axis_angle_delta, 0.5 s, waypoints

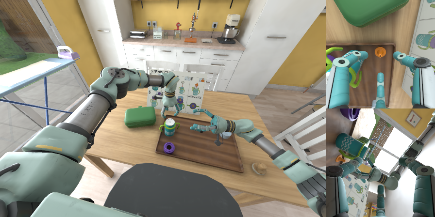R 494 -68 172, -3 100 0, 0 0 100, 93, tips 0 -55 146, 47 27 147, -47 27 147. L 611 83 87, -1 0 -100, 88 47 -1, 67, tips 0 41 146, 36 -21 146, -36 -21 147. Base. Camera 108 16 609, 71 15 -69, 21 -98 0

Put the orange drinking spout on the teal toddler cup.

right position: 0.0 0.0 0.0; gripper: 9.3; thumb: 0.0 0.0 0.0; index: 0.0 0.0 0.0; middle: 0.0 0.0 0.0
left position: 0.2 0.0 -0.8; rotation: 0.10 -0.28 0.96 1.6; gripper: 6.8; index: 0.1 -0.1 0.0; middle: 0.0 0.0 0.0
base: 0.0 0.0 0.0
